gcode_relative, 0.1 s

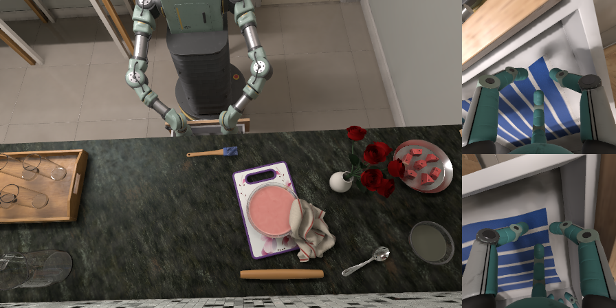R 552 -105 537, -6 0 -100, -70 71 4, 38, tips 0 -27 147, 23 13 146, -23 13 146. L 552 145 538, -6 0 -100, 1 100 0, 38, tips 0 27 147, 24 -14 146, -23 -14 146. Base. Camera 1179 181 1899, -36 -2 -93, 3 100 -4

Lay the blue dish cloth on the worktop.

T1 G91 G1 X0.3 Y0.6 Z-7.5 A0.0 B0.0 C0.0 S38.0
T2 G91 G1 X0.8 Y0.5 Z-7.1 A0.0 B0.0 C0.0 S38.9
